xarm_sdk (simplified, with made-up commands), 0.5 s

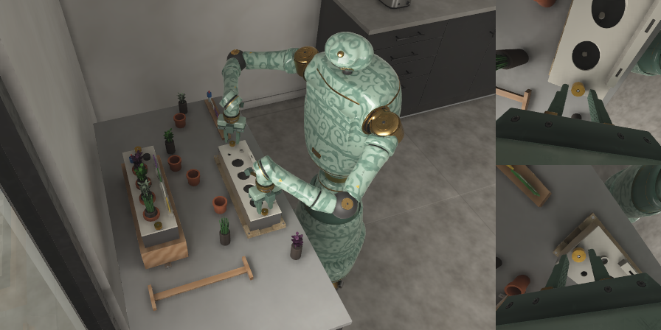R 426 -233 115, 0 0 -100, -75 66 0, 38. L 499 152 118, 0 2 -100, -100 0 0, 38. Base. Camera 1076 1020 1438, -35 -60 -72, -87 50 0
right.set_servo_cartesian([426.1, -232.8, 115.2, -180.0, -0.2, -131.3])
right.set_gripper_position(293)
left.set_servo_cartesian([499.4, 152.0, 117.7, 179.8, 0.9, -90.0])
left.set_gripper_position(291)
base.move(0.0, 0.0, 0.0)

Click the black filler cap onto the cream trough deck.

right.set_servo_cartesian([389.8, -307.7, 139.6, -179.9, -0.1, -124.4])
right.set_gripper_position(401)
left.set_servo_cartesian([461.0, 211.2, 176.1, 180.0, 1.1, -66.3])
